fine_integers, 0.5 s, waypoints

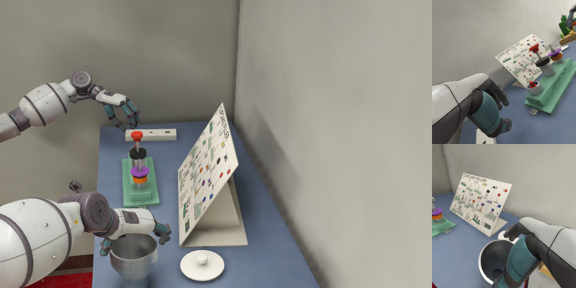R 558 -267 147, 0 39 -92, 100 9 4, 119, tips 21 -14 152, 34 130 154, 9 131 154. L 659 518 107, 37 -26 -89, -73 51 -46, 29, tips 22 -33 153, 34 -83 154, 9 -83 154. Base. Camera 442 -1226 914, 29 84 -45, 95 -31 3
55766,-26652,14716,-19072,-21075,-4213,11900,2125,-1371,15156,3358,12970,15372,934,13059,15416,65912,51826,10700,-13137,25388,-6088,2904,2168,-3335,15281,3387,-8265,15448,854,-8293,15408,0,0,0

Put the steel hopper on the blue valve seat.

55766,-26274,12606,-19099,-21058,-4205,11900,2133,-1301,15157,3354,12971,15382,932,13076,15415,65895,51835,10739,-13133,25382,-6093,2887,2160,-3267,15284,3389,-8324,15451,856,-8287,15412,-70,-49,-3
